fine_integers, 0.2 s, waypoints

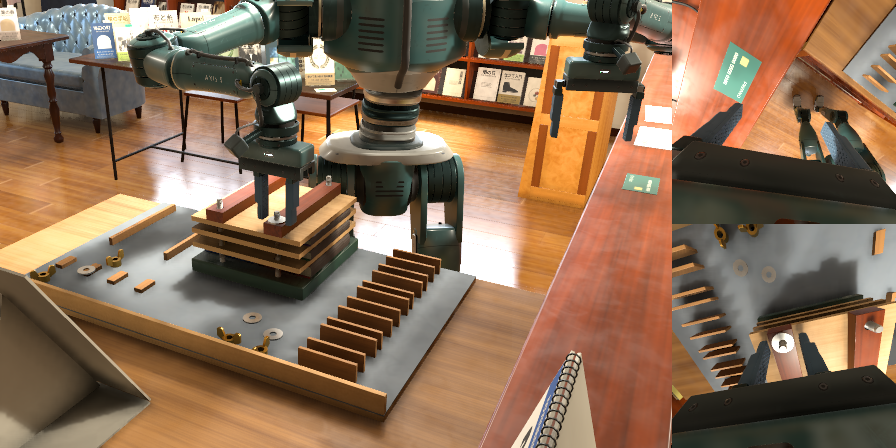R 471 -247 153, 1 -1 -100, -51 -86 0, 41. L 390 286 264, 0 0 -100, -20 -98 0, 110. Base. Camera 1495 -231 603, -91 7 -42, 7 100 2
47095,-24740,15348,30242,-8212,241,4115,39013,28610,26419,-31227,3092,9,11000,0,0,0

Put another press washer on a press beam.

47056,-25377,17749,30236,-8211,259,4115,39020,28610,26417,-31227,3091,7,11000,-20,4,-3
